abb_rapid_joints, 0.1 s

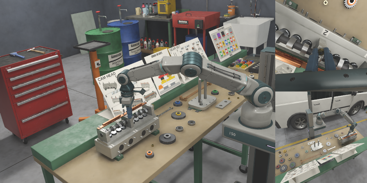R joints 37 56 -37 62 32 72 -15, 440 -533 182, 0 1 -100, 83 55 0, 12. Torso joints 569. Base. Camera 1350 482 906, -64 -66 -40, -69 72 -9
MoveAbsJ [36.7,56.0,-37.5,62.1,32.0,71.7,-14.7], vmax, fine, tool0;
g_MoveTo 12.0;
Set_torso [569.4];
Set_base [0.0,0.0,0.0];

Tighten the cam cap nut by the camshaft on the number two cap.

MoveAbsJ [34.5,57.4,-42.3,62.1,36.5,73.0,13.4], vmax, fine, tool0;
g_MoveTo 0.0;
